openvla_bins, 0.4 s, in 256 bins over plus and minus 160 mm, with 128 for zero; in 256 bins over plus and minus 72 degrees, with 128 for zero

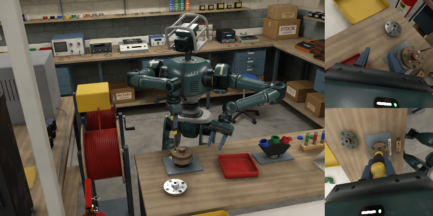R 59 80 1526, 3 91 42, -28 -39 88, 29. L 258 185 1508, -40 89 -21, -79 -23 56, 50. Base. Camera 962, -3 -91 -42

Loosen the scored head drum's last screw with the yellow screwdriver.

128 127 129 131 209 165 0 128 128 128 128 128 128 116 128 128 128
